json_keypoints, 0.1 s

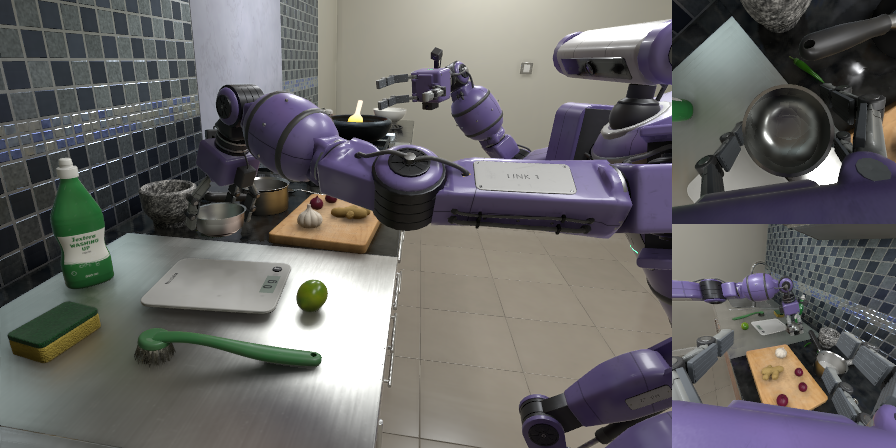R 536 -302 297, 52 83 -17, 84 -54 -3, 128. L 870 54 79, 37 -18 -91, -43 -90 0, 104. Camera 453 816 382, 20 -91 -36, -98 -22 1
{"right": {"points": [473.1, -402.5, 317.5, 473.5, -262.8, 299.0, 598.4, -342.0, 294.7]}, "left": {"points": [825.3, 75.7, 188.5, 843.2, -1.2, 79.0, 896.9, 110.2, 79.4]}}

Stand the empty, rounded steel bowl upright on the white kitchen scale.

{"right": {"points": [473.3, -402.5, 317.4, 473.7, -262.7, 298.9, 598.6, -342.0, 294.6]}, "left": {"points": [825.5, 75.4, 188.4, 843.6, -1.2, 78.9, 896.9, 109.6, 79.2]}}
